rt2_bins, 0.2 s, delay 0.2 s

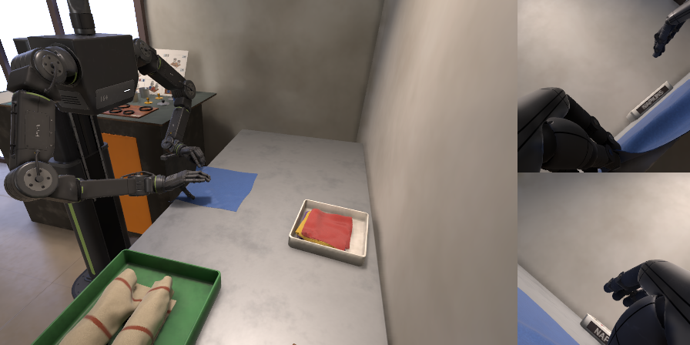R 446 -66 849, 75 31 -59, 55 22 81, 81, tips 12 -9 103, 18 89 104, 3 90 105, -11 90 102, -23 88 86. L 337 155 811, 72 -31 -62, -57 24 -79, 0, tips 12 -35 106, 18 -43 106, 2 -39 106, -11 -38 102, -23 -39 92. Base. Camera 852 -856 1383, -21 85 -48, 97 25 3

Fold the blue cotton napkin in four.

0 130 128 128 128 128 128 0 128 129 128 128 128 128 128 128 128 128 128 128 128 128 128 128 128 128 128 128 128 255 128 128 128 128 128 128 128 128 128 128 128 128 128 128 128 128 128 128
